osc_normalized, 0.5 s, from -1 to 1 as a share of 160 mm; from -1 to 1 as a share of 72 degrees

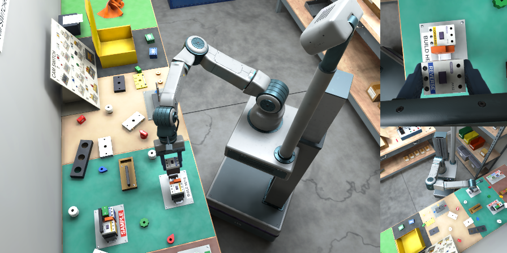R 312 440 149, -26 31 -92, 78 63 0, 52. Base. Camera -8 943 1263, 25 -52 -82, -90 -44 0

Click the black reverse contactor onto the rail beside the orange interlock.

[0.002, -0.004, -0.203, 0.000, 0.000, 0.003, 0.23, 0.000, 0.000, 0.000]
